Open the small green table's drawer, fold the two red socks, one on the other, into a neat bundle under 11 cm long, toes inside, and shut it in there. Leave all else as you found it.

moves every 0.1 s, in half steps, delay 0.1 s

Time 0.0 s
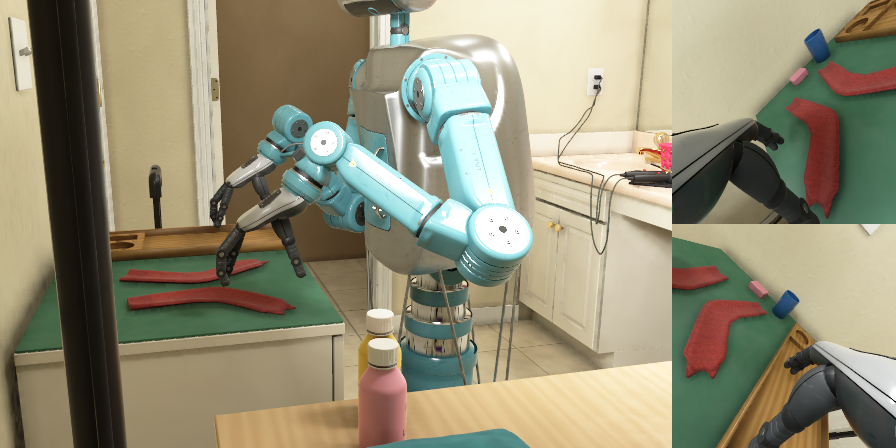C513 R452577603500600500402500479096t515488623i521606624m504606625e507582647 L471577510500600500598500521096t515512623i521394624m504394625e556561490

hold
R500494500e488494511 L500494500
R500482500e468480529 L500482500e502480497
R500466500e465462534 L500466500e503462495
R502452501e480452518 L502452501e502452494
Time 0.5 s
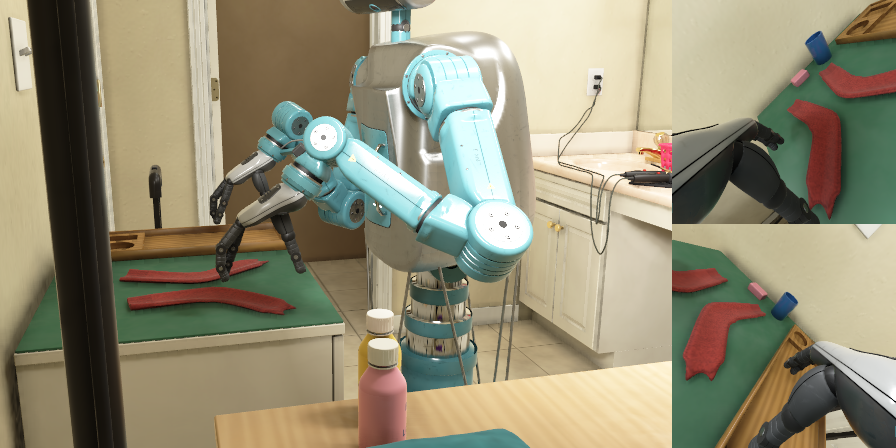C513 R452574603500600500402500479096t515488623i521606624m504606625e504580649 L471574510500600500598500521096t515512623i521394624m504394625e555560490

R503444499500500500500e492448502 L502444501499500502500e499448494
R500448500e501452498 L500448500e501450496
R500454500e504454501 L498454499500500500500e501452498
R500458500e508454503 L500458500e503454499
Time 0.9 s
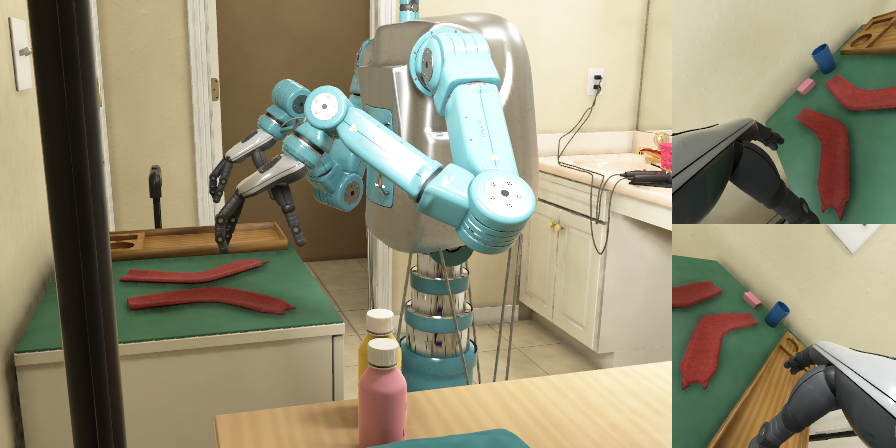C513 R452563603500600500402500479096t515488623i521606624m504606625e501569651 L472563510499600500598501521096t515512623i521394624m504394625e555549489

R500460500e507454504 L500460500e503454499
R500460500e507456504 L500460500e503454499
R498466499e508458506 L500466500e504456501
R498480499e513466509 L498478499e508464503
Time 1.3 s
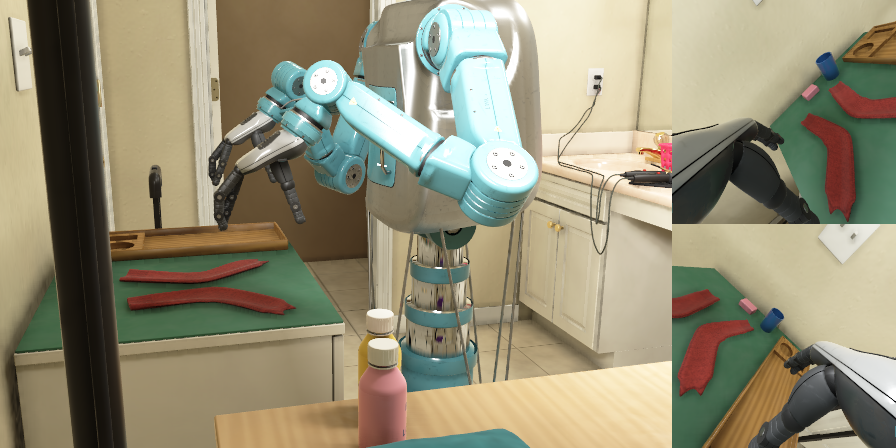C513 R452554603500600500402500479096t515488623i521606624m504606625e502559652 L472554510500600500598500521096t515512623i521394624m504394625e556539489

L498492499501500498500e504480501
hold
hold
L500498500
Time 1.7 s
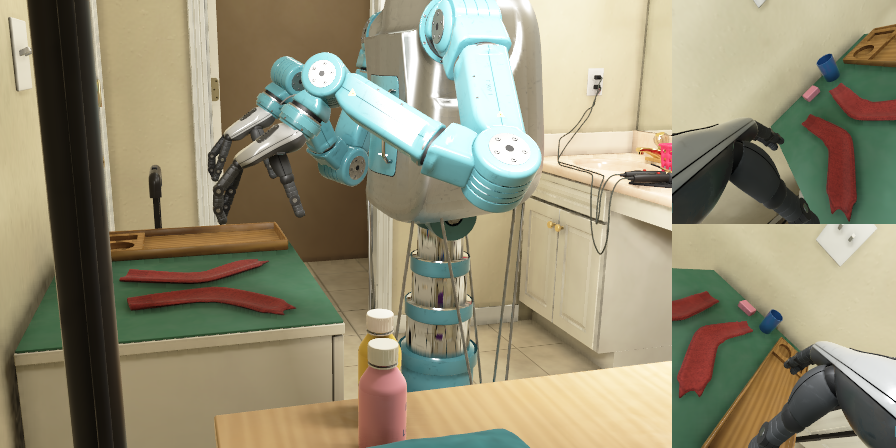C513 R452553603500600500402500479096t515488623i521606624m504606625e504555653 L471553510500600500598499521096t515512623i521394624m504394625e557534489

hold
B500502501
B498509504
B495521509
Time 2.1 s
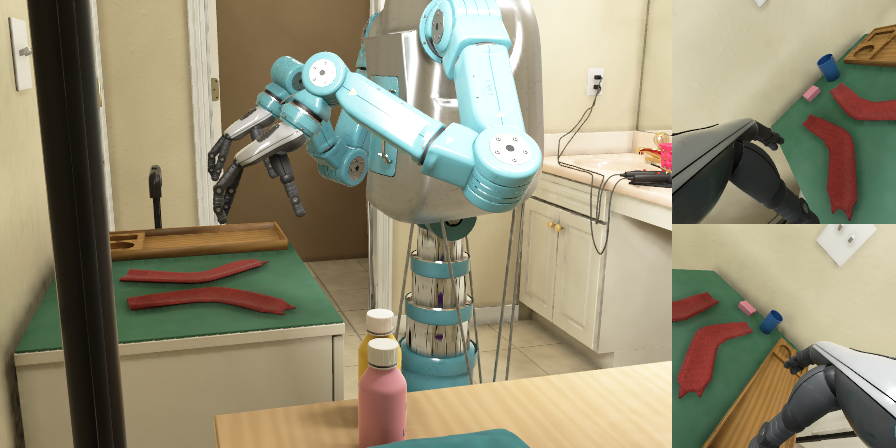C513 R452553603500600500402500479096t515488623i521606624m504606625e504555652 L472553510500600500598500521096t515512623i521394624m504394625e557534488

R502498497 B492533515
B489543520
B487551523
B486557525
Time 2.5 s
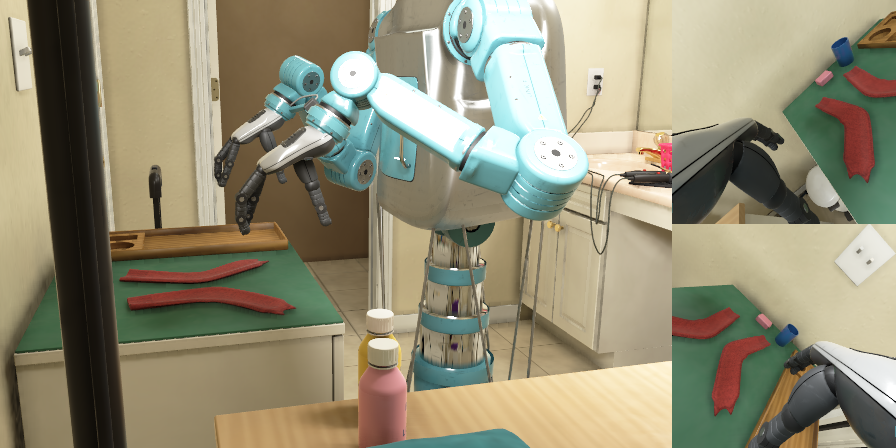C513 R460553583500600500403500474096t515488623i521606624m504606625e508555638 L484553491500600500597500526096t515512623i521394624m504394625e568534476

B485560526
B485560527
B486557526
B487551524
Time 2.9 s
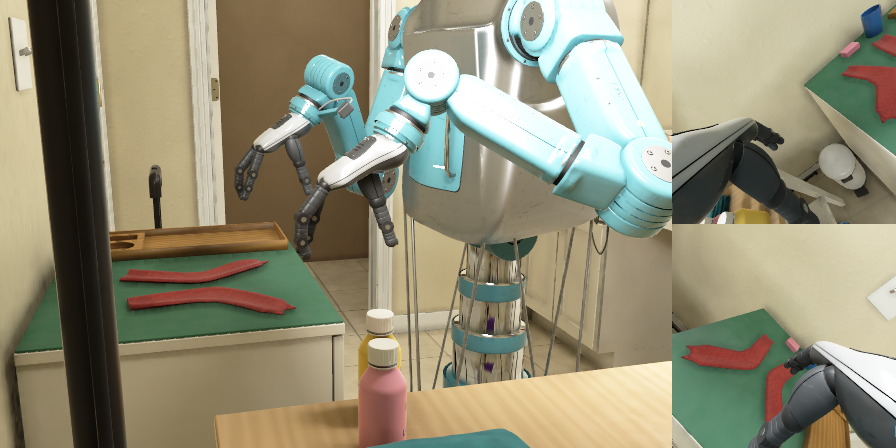C513 R475553550500600500406500466096t515488623i521606624m504606625e518555610 L507553460500600500594500534096t515512623i521394624m504394625e591534453

B488544520
B491536516
B494525511
B497513506
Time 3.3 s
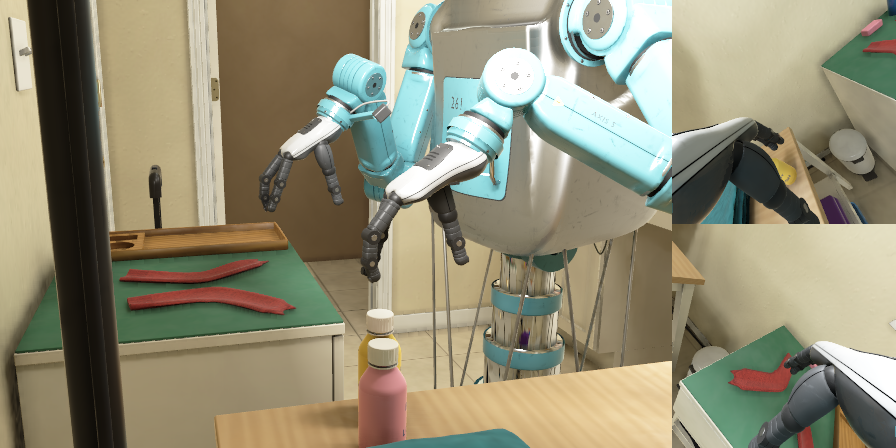C513 R488552528499600500408500461096t515488623i521606624m504606625e527555588 L525553441500600500592500539096t515512623i521394624m504394625e611534437

hold
hold
hold
hold
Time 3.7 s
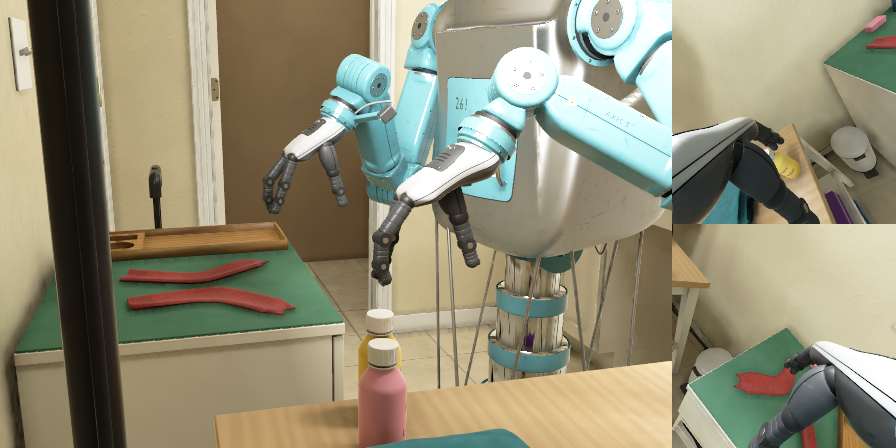C513 R489553527500600500408500460096t515488623i521606624m504606625e529555585 L526553439500600500592500540096t515512623i521394624m504394625e614534435

hold
hold
hold
E492498
E469491
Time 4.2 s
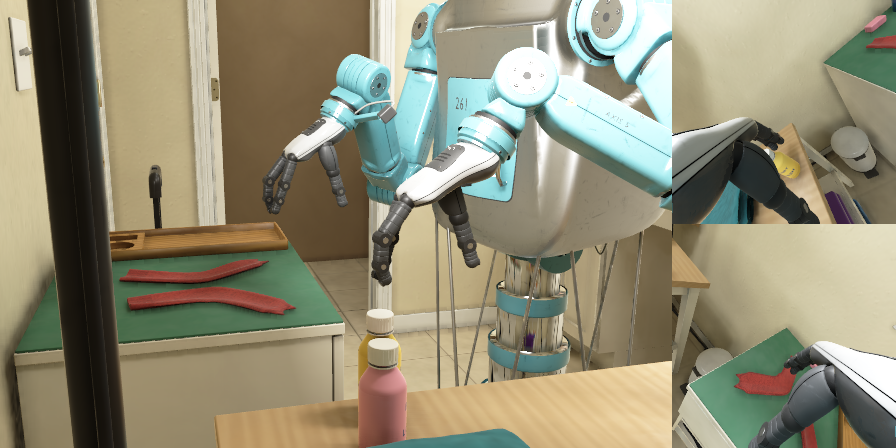C513 R489553526500600500408500460096t515488623i521606624m504606625e529555585 L526553439500600500592500540096t515512623i521394624m504394625e614534435

E436482
E404473
E383467
E379466
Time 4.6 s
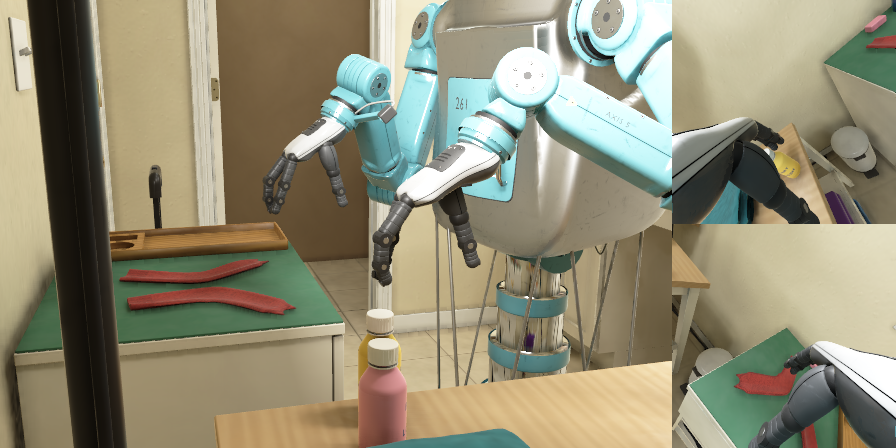C513 R489553526500600500408500460096t515488623i521606624m504606625e529555585 L526553439500600500592500540096t515512623i521394624m504394625e614534435

E392470
E420478
hold
hold
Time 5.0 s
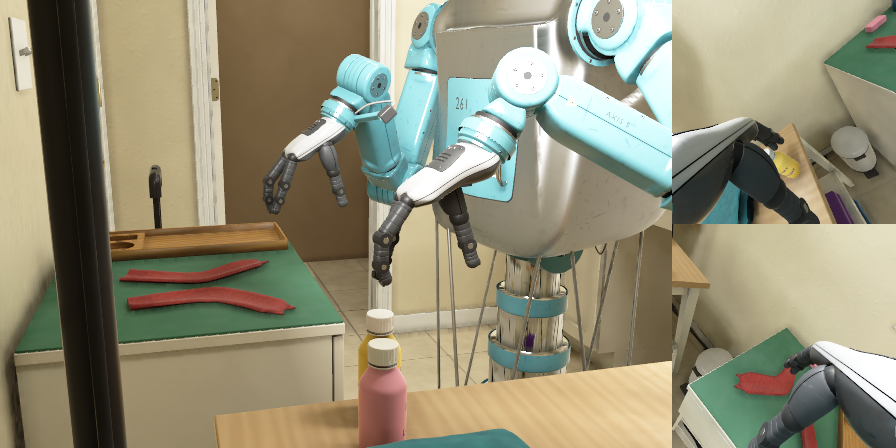C513 R489553526500600500408500460096t515488623i521606624m504606625e529555585 L526553439500600500592500540096t515512623i521394624m504394625e614534435

hold
hold
hold
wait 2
R510520514494494502500t500504501i500496501m500496500
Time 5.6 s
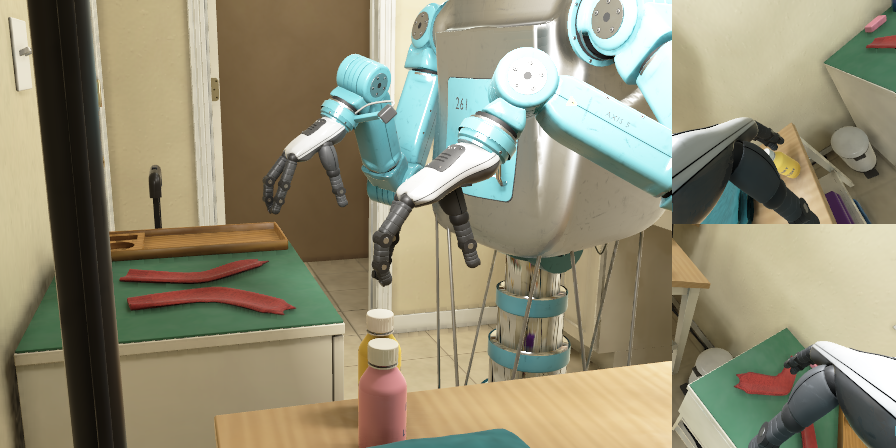C513 R489553526500600500408500460096t515488623i521606624m504606625e529555585 L526553439500600500592500540096t515512623i521394624m504394625e614534435

R522544528488488504500t500507501i500493501m500492500
R533566542482484504500m500499500e554522627
R541578551478482506500t500509502i500492501m500496500e566508657
R545584553476480506500t500502500i500498500
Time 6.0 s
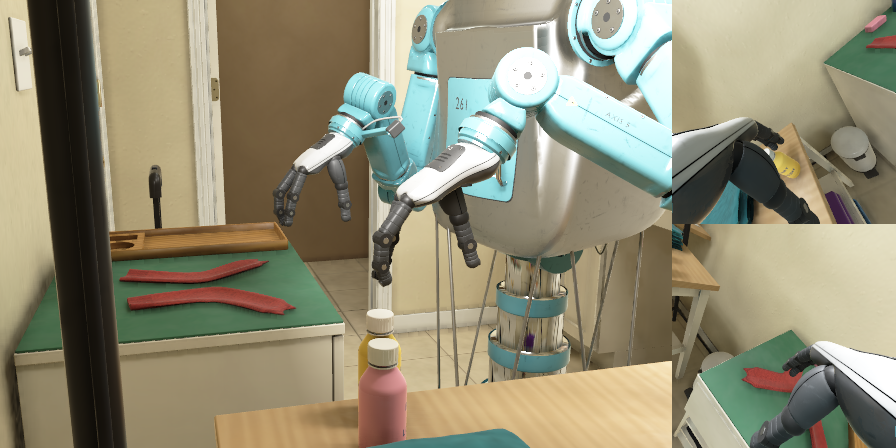C513 R493561531498600492412494454090t515494624i521599625m504601625e536559600 L526553439500600500592500540096t515512623i521394624m504394625e614534435

R545584553476478506500t500506500i500494500m500491500
R545584553476478506500t500509499i500491499m500488500
R545584555476478506500t500510500i500489500m500488500
R545584555476478508500t500511500i500489500m500488500
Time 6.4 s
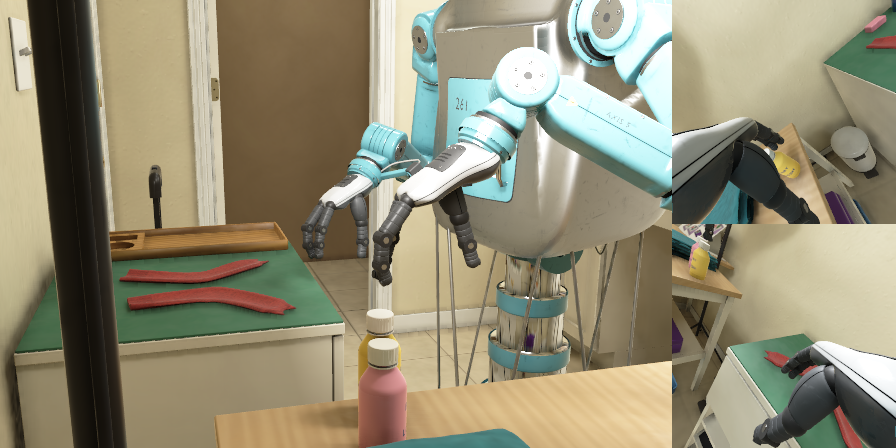C513 R502579542496597475420482442075t515502625i521591626m504594625e552552634 L526553439500600500592500540096t515512623i521394624m504394625e614534435

R543584553474478508500t500511500i500488500m500488500
R539582555474480508500t500510500i500488500m500488500
R533580560474486508500t500509500i500490500m500488500
R519574570474496510500t500509500i500495500m500495500
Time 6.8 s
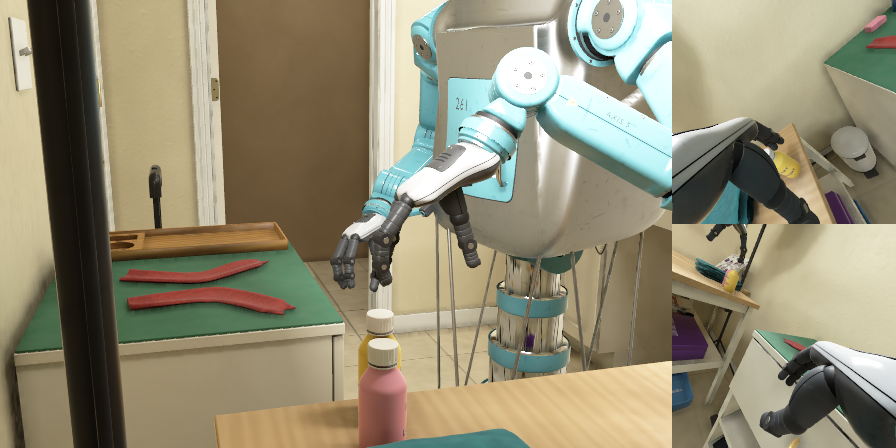C513 R511597553496591458431467435047t515515625i521577625m504578625e558539652 L526553439500600500592500540096t515512623i521394624m504394625e614534435

R501562580472510512500t500503500i500497500m500496500
R483546584474524514500t500504500
R467530586476534514500t500505499i500495499m500496499
R457520583478540514500t500502500i500499500m500499500
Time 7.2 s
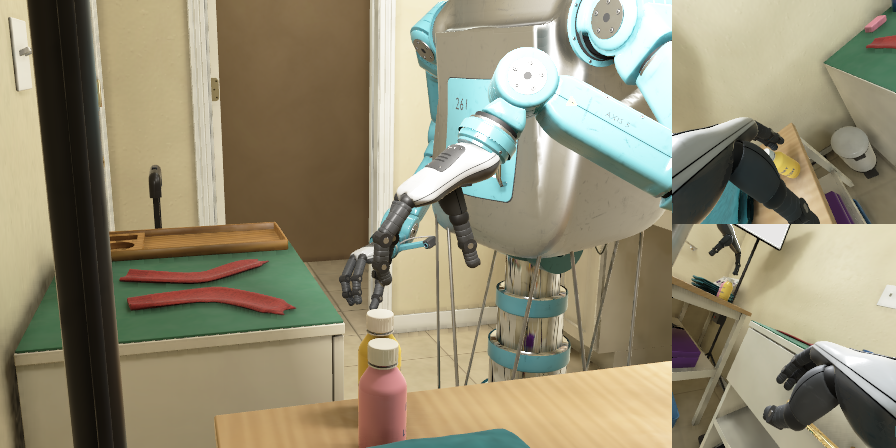C513 R512610569486580442432450447034t515521625i521571625m504571625e568537652 L526553439500600500592500540096t515512623i521394624m504394625e614534435

R455514575480542512500
R461510559484536510500i500502500
R469506542488526508500i500501500
R482504522494514504500
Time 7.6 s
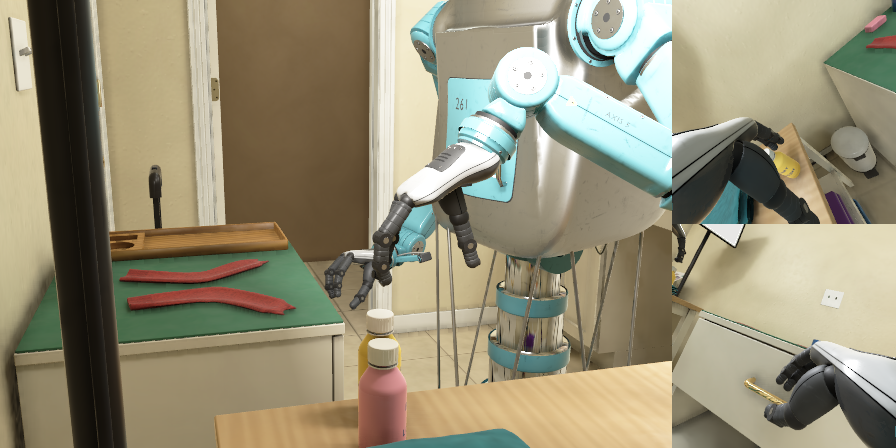C513 R503613586463569438426438475031t515523625i521570625m504570625e576541644 L526553439500600500592500540096t515512623i521394624m504394625e614534435

R492502506498506502500
hold
hold
R486506486
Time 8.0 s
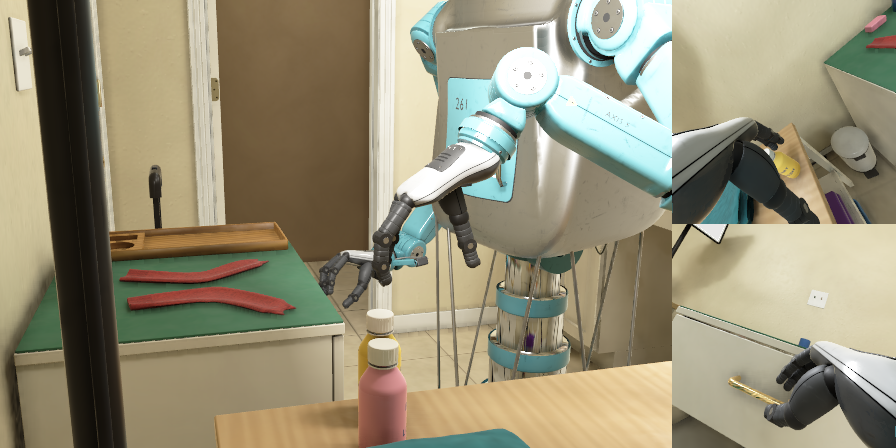C513 R500613589457566438426436482032t515523625i521570625m504570625e576543642 L526553439500600500592500540096t515512623i521394624m504394625e614534435

R474512472
R470518466
R474522468
R480522474
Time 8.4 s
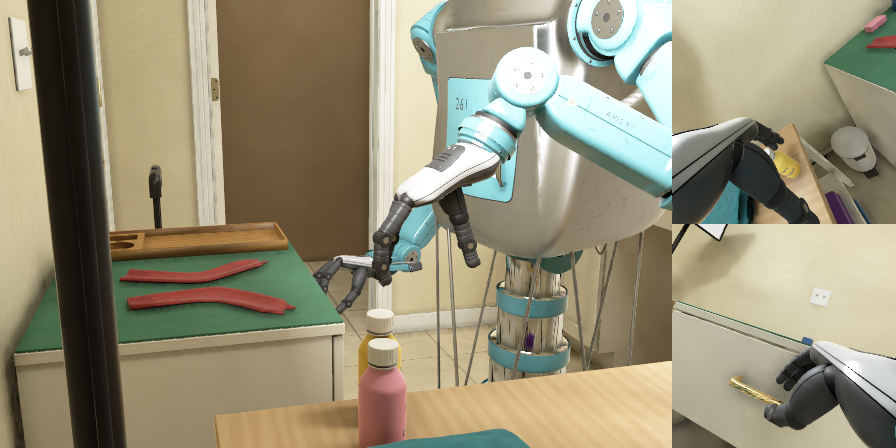C513 R496616584457566438426436482032t515523625i521570625m504570625e573546639 L526553439500600500592500540096t515512623i521394624m504394625e614534435

R486520480
R492512488
R496504496
hold
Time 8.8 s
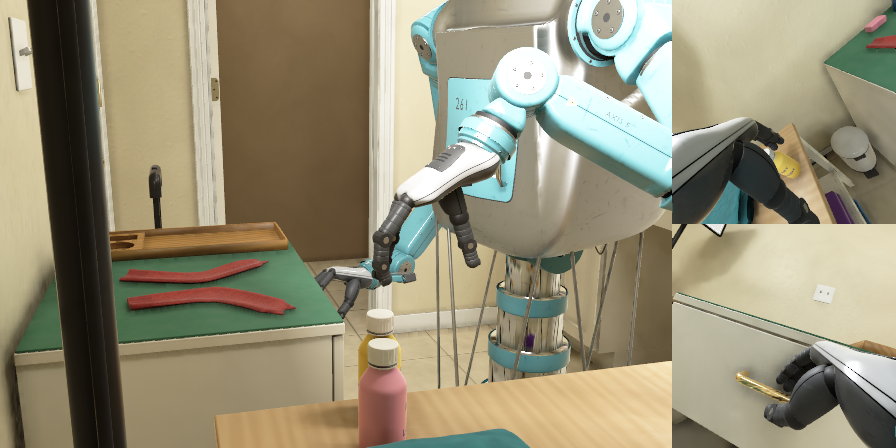C513 R493620580457566438426436482031t515523625i521570625m504568625e569550634 L526553439500600500592500540096t515512623i521394624m504394625e614534435

Rt500504500i500497500m500498501
Rt500506499i500495500m500496500
Rt500506500m500496500
Rt500505500i500495500m500495500
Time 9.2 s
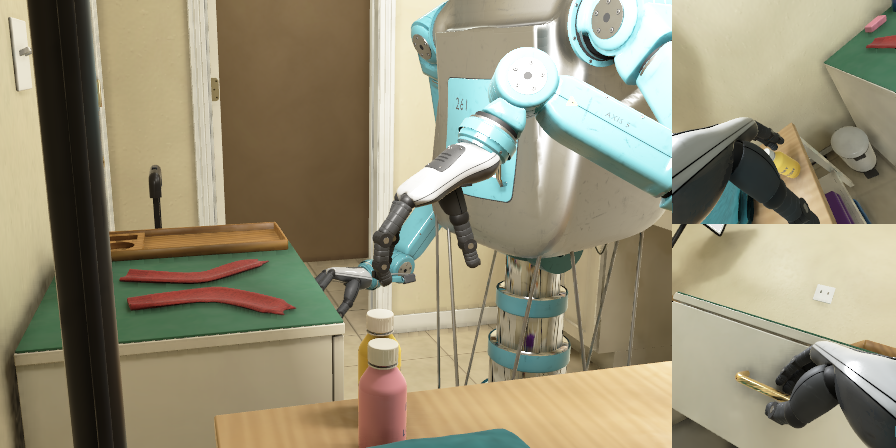C513 R493620580457566439426436482024t515527624i521567625m504566625e569550634 L526553439500600500592500540096t515512623i521394624m504394625e614534435

Rt500504500i500495500m500495500
Rt500504500i500495500m500495500
Rt500505500i500495500m500495500
Ri500495500m500496500
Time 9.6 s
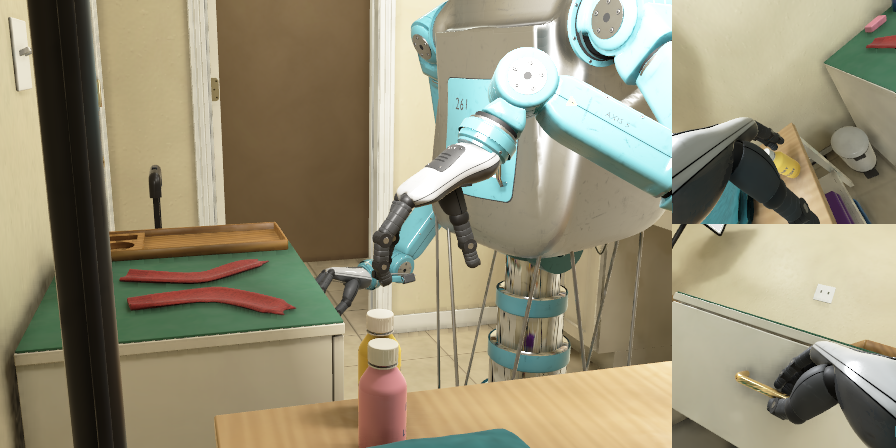C513 R493620580457566439426436482013t515532625i521561625m504560625e569550634 L526553439500600500592500540096t515512623i521394624m504394625e614534435

Rt500503499i500498500m500499500
Rt501513495i500493497m500497498
Rt502521492i499488495m500495497
Rt502523491i499487494m500495497
Rt503527488i499484493m500493497
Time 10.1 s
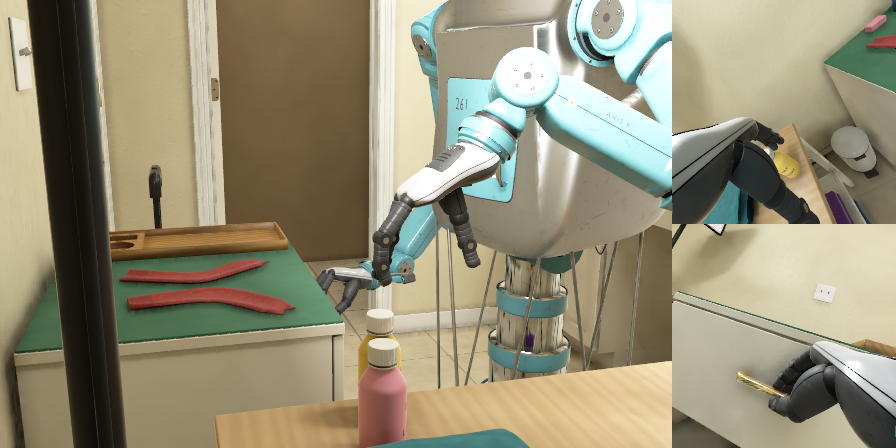C513 R493620580457567439425436482006t515535624i521557625m504556624e569550634 L526553439500600500592500540096t515512623i521394624m504394625e614534435

Rt503528487i499483492
Rt504529487i499482492m500492497
hold
Rt503527488i498483493m501494497
R498496500t502525490i497486494m501495497
Rt502522491i498488495m501496498
R498496502t502520492i500489495m500497498
Rt502518493i499490496
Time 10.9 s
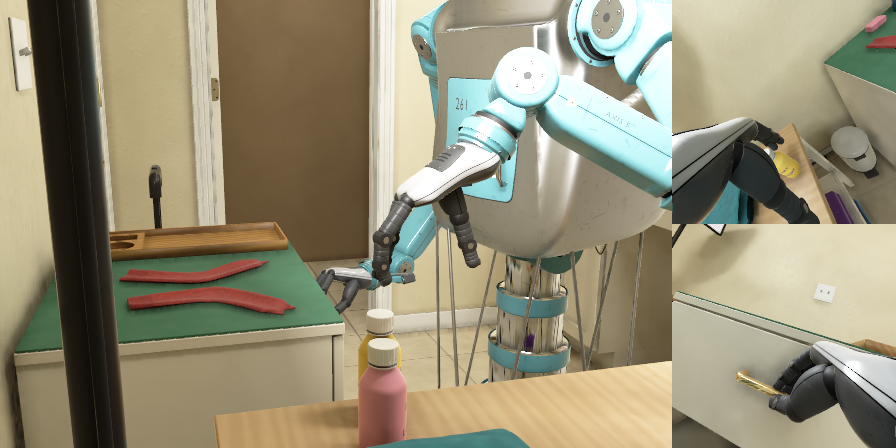C513 R493620580458567439425436482005t515535624i521556625m504555624e569550634 L526553439500600500592500540096t515512623i521394624m504394625e614534435

Rt501517494m500498499
Ri499491497
R510496504t502519493i499490496m500497498
R534496510
R560498517
R578498521
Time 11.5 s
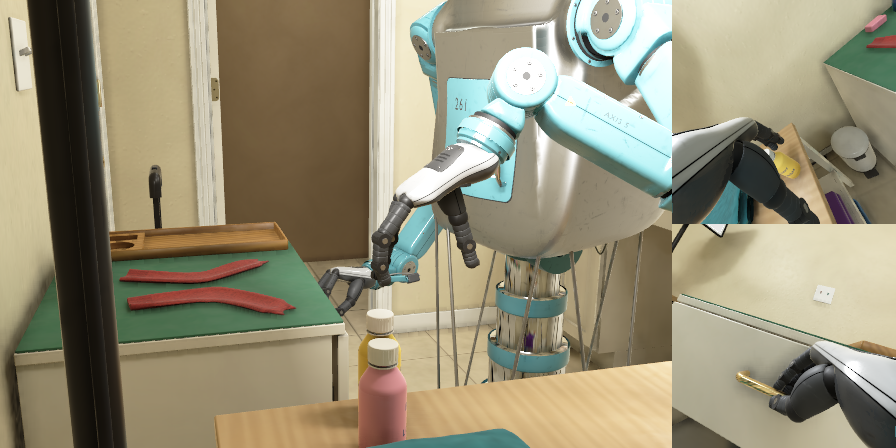C513 R497620581457566439426436482006t515536624i520557625m504556625e571549635 L526553439500600500592500540096t515512623i521394624m504394625e614534435

R584496523i500488495m501494497
R586496523t502519493
R588498523
R588498523
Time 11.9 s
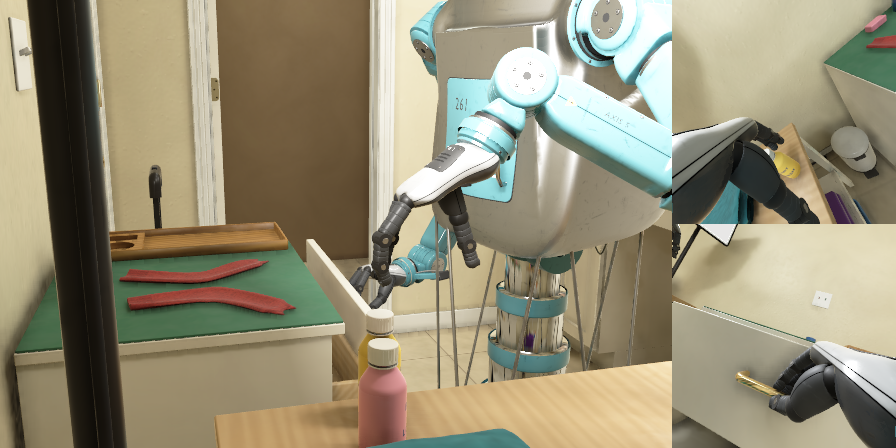C513 R513620585457566439426436482006t515535624i521557625m504556625e580544636 L526553439500600500592500540096t515512623i521394624m504394625e614534435

R588498523
R588498521
R580498521
R566498517
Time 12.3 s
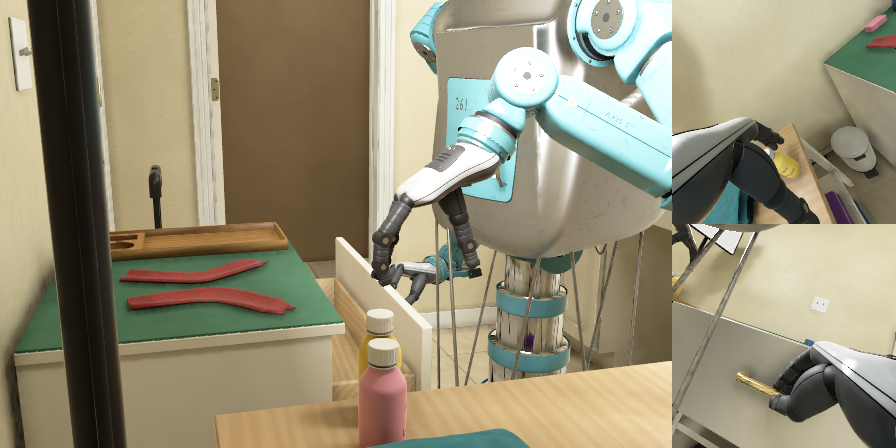C513 R531620589457566439426436482006t515535624i521557625m504556625e588540636 L526553439500600500592500540096t515512623i521394624m504394625e614534435

R544496511
R522496506
hold
hold
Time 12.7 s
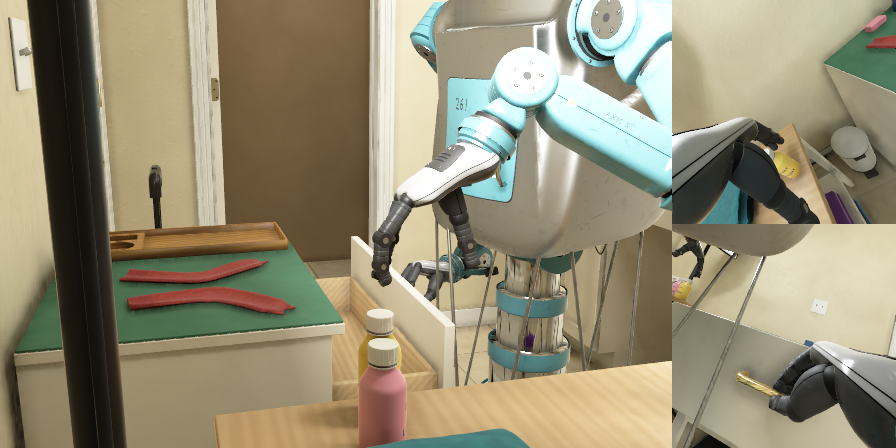C513 R538620591457566439426436482006t515535624i521556624m504556625e591538636 L526553439500600500592500540096t515512623i521394624m504394625e614534435

Rt502515495i500492497m500496498
Rt501505498i500497499m500499499
Rt500499500i500501500m500501500
Rt500499500i500502500m500501500
Rt500499500i500502500m500502500
Rt500498500i500503500m500502500
Rt500495500i500506500m500507500
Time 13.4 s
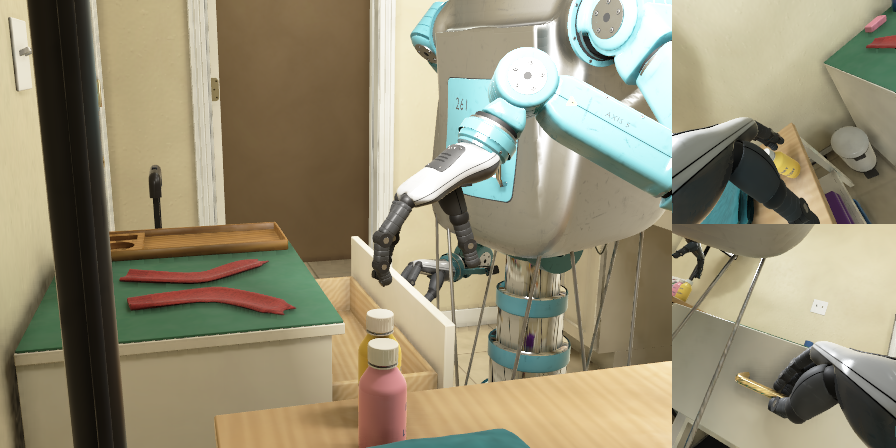C513 R538619591457566439426436482011t515533624i521558625m504558625e592537637 L526553439500600500592500540096t515512623i521394624m504394625e614534435

Rt500493500i500508501m500509500
Ri500507501
hold
Rt501499500i500502500
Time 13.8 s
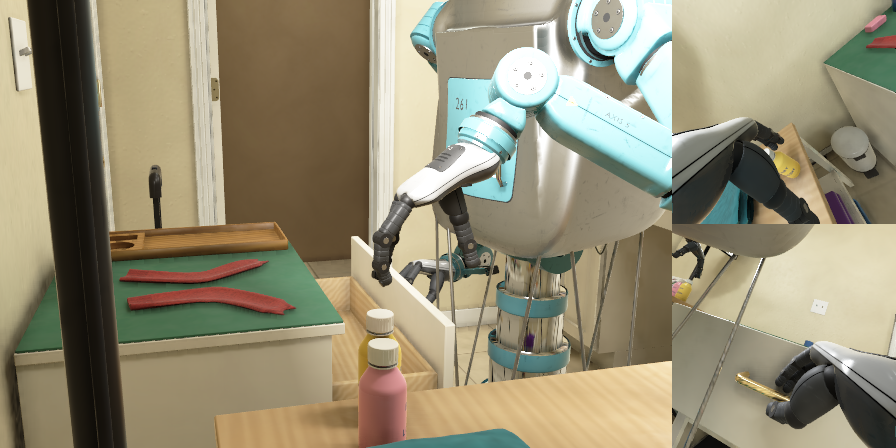C513 R538619591457566439426436482026t514526624i521567625m504567625e592537637 L526553439500600500592500540096t515512623i521394624m504394625e614534435

Rm500501500
R502498502i500501500
R510484514502498500500
R518466528502494500500
R518444524496486502500
R510428508490480506500
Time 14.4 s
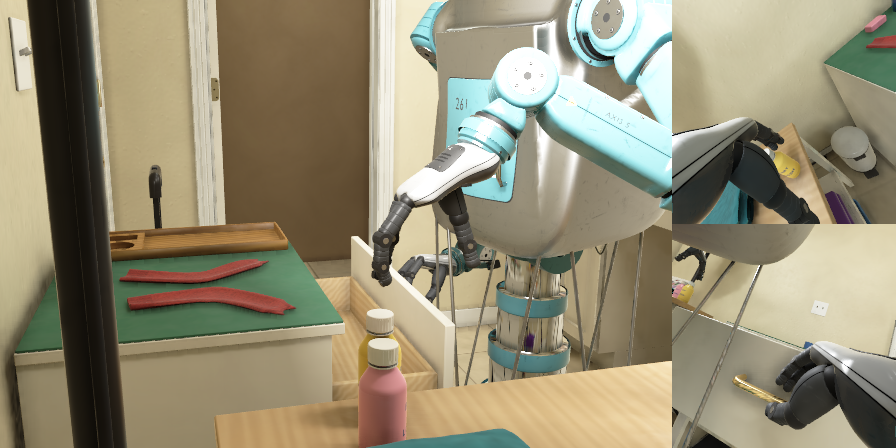C513 R540616594459567439426436480027t515526624i521568625m504568625e593533640 L526553439500600500592500540096t515512623i521394624m504394625e614534435

R492418482484472510500
R475416460482466510500
R457428437494466504500
R443444423510468498500
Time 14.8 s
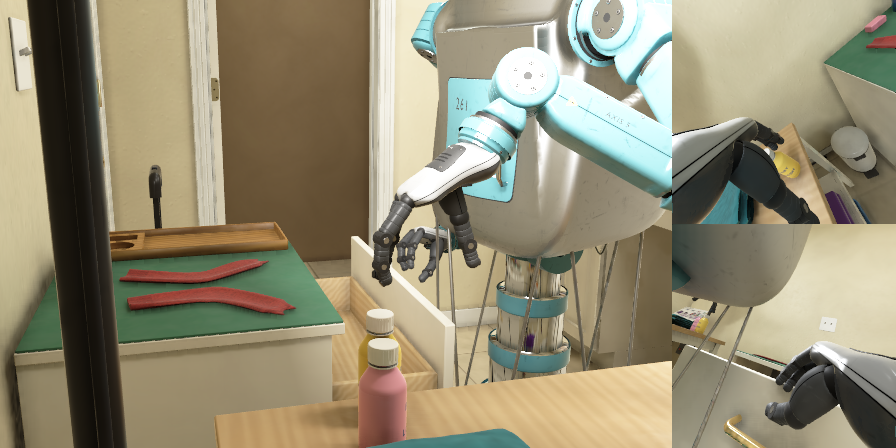C513 R539599590469559425434430472027t515526624i521568625m504568625e590525651 L526553439500600500592500540096t515512623i521394624m504394625e614534435

R435454413522470494500
R433458411526472494500
R433460411526474494500
R433462413526474494500
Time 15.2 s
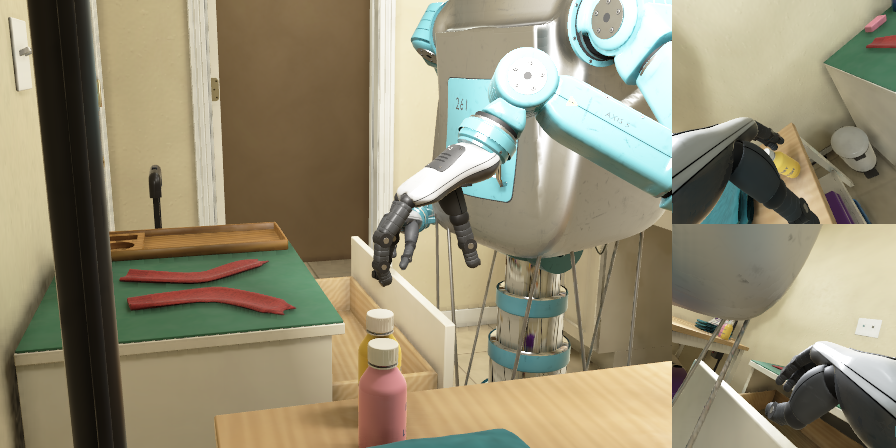C513 R527589573488569428441437450027t515526624i521568625m504568625e576523661 L526553439500600500592500540096t515512623i521394624m504394625e614534435

R439466423524476496500
R447472435522480496500
R451478441520484496500t500499500i500501500m500501500
R449482441520486498500
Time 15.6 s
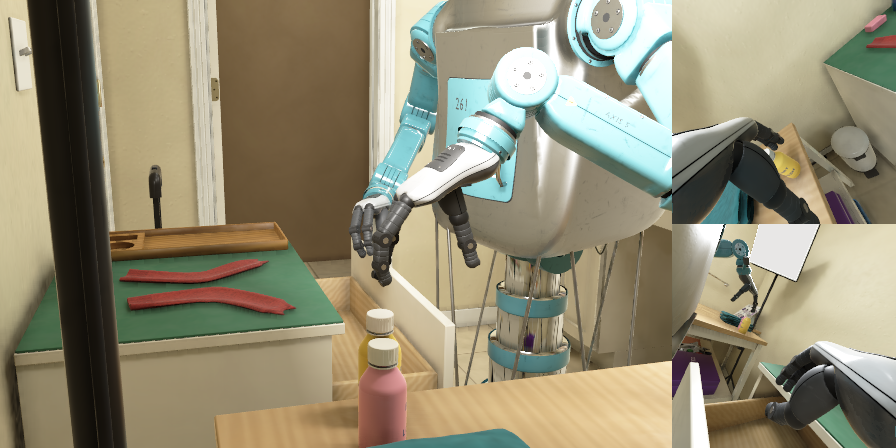C513 R515582556502581441449450430027t515526624i521568625m504568625e547526664 L526553439500600500592500540096t515512623i521394624m504394625e614534435

R447486441522488500500e381504458
R445488441522488500500t500499500e399508447
R437490431526488502500e407520429
R425492421532488504500e405526407
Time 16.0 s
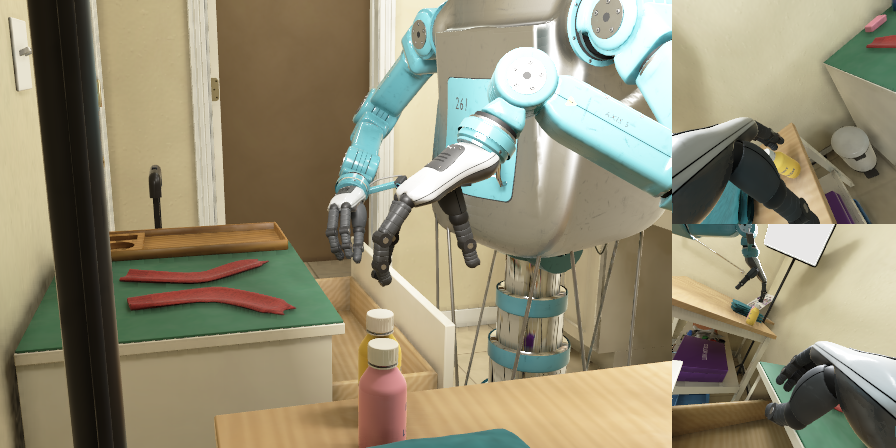C513 R505579544508589454456462419029t515525624i521569625m504569625e521527655 L526553439500600500592500540096t515512623i521394624m504394625e614534435

R421496415534488506500
R419500415536490508500
R417502417536492510500
R421502421534494510500
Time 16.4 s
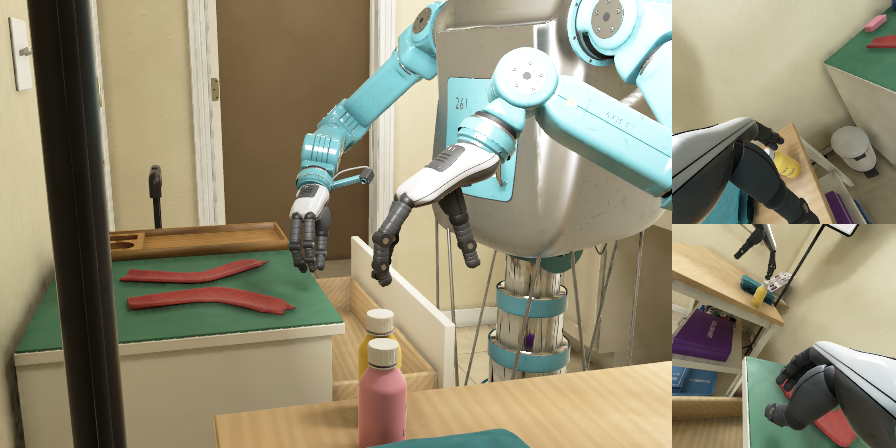C513 R488579528507597478464482408030t515524624i521569625m504569625e502532632 L526553439500600500592500540096t515512623i521394624m504394625e614534435

R437502437526496510500
R455502455518498508500
R474500476510498504500
hold
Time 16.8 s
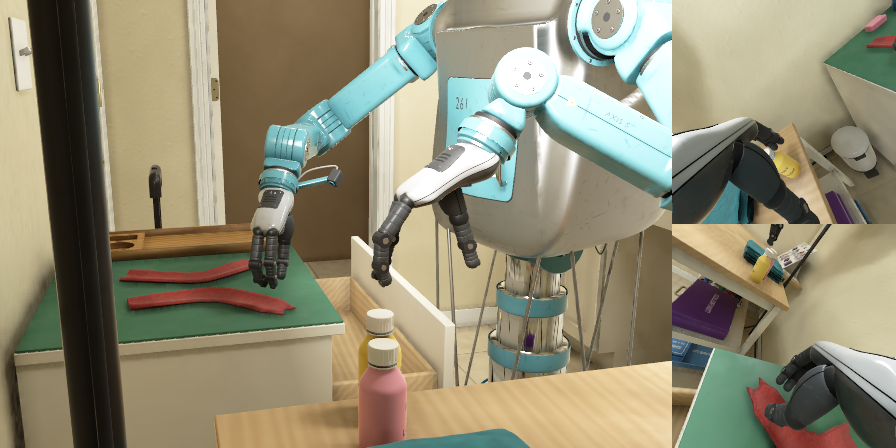C513 R474580515501600499468499405030t515524624i521569625m504569625e492531610 L526553439500600500592500540096t515512623i521394624m504394625e614534435

hold
hold
hold
hold
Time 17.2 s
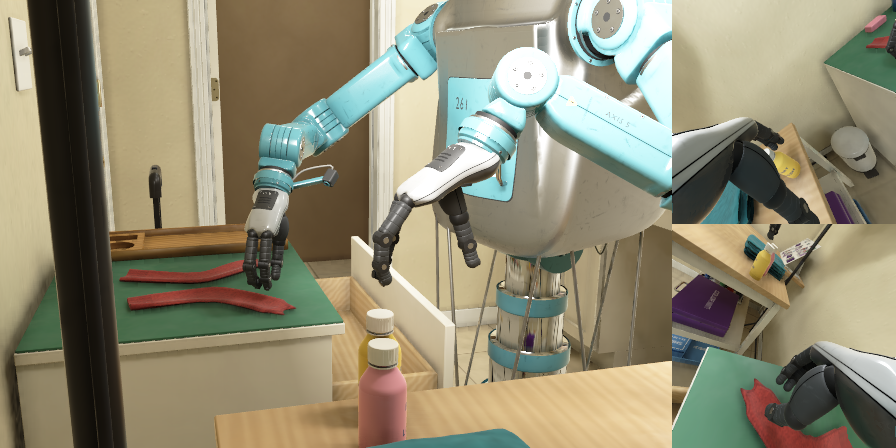C513 R473580514500600500469500405030t515524624i521569625m504569625e492530608 L526553439500600500592500540096t515512623i521394624m504394625e614534435

R500502500
hold
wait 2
R502514500
R502528498
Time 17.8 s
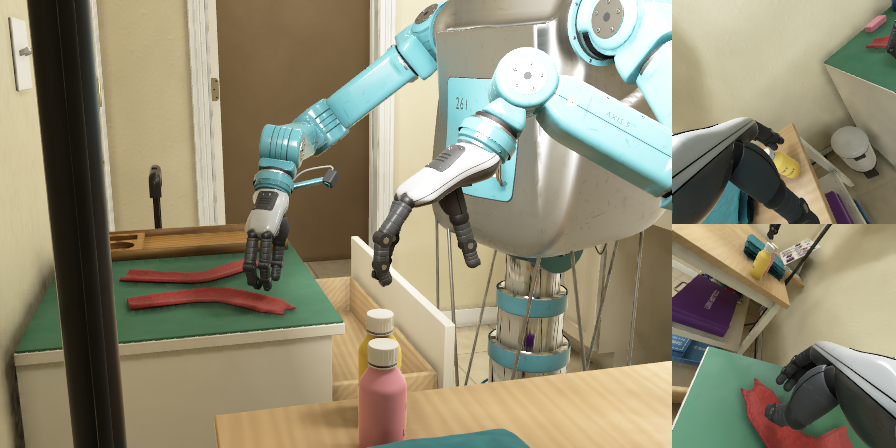C513 R473580514500600500469500405030t515524624i521569625m504569625e492530608 L526553439500600500592500540096t515512623i521394624m504394625e614534435

R500536498
R500536498
R502532500
R500528500
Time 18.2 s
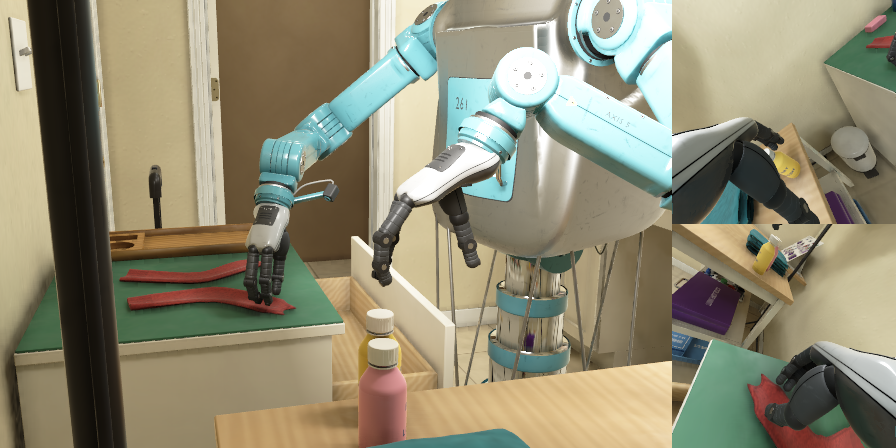C513 R474587513500600500469500405030t515524624i521569625m504569625e494533607 L526553439500600500592500540096t515512623i521394624m504394625e614534435

R500518500
hold
Rt500505500i500495500m500496500
hold
